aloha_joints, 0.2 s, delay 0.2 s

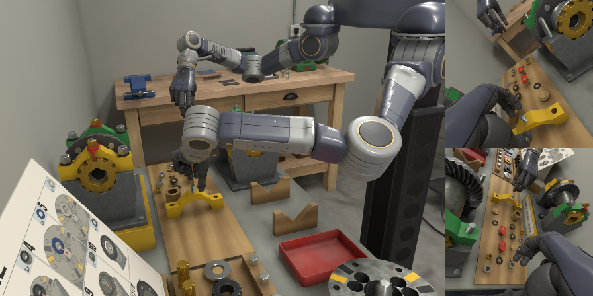R joints 57 70 -61 80 91 -88 -47, 520 -276 170, 1 -1 -100, 44 90 -1, 44, tips 15 17 125, 24 76 126, 6 76 125, -10 40 66, -21 39 59. L joints 28 70 -66 55 101 -79 -70, 581 97 100, 0 -14 -99, -3 99 -14, 36, tips 18 -31 125, 21 -86 126, 4 -78 120, -10 -40 66, -21 -39 60. Torso joints 590. Base. Camera 720 835 505, -25 -89 -39, -96 29 -5
[0.495, 1.215, -1.159, 0.952, 1.771, -1.381, -1.214, 0.37, 0.018, -0.031, 0.125, 0.021, -0.086, 0.126, 0.004, -0.078, 0.120, -0.010, -0.040, 0.066, -0.021, -0.039, 0.060, 1.003, 1.229, -1.060, 1.399, 1.589, -1.542, -0.821, 0.46, 0.015, 0.017, 0.125, 0.024, 0.076, 0.126, 0.006, 0.076, 0.125, -0.010, 0.040, 0.066, -0.021, 0.039, 0.059, 0.590, 0.000, 0.000, 0.000]

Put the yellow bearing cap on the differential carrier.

[0.431, 1.207, -1.150, 0.894, 1.775, -1.366, -1.257, 0.40, 0.017, -0.031, 0.124, 0.021, -0.086, 0.125, 0.004, -0.084, 0.124, -0.010, -0.040, 0.066, -0.021, -0.039, 0.060, 0.931, 1.233, -1.055, 1.211, 1.525, -1.455, -0.819, 0.46, 0.015, 0.017, 0.125, 0.024, 0.076, 0.126, 0.006, 0.076, 0.125, -0.010, 0.040, 0.066, -0.021, 0.039, 0.059, 0.591, 0.000, 0.000, 0.000]
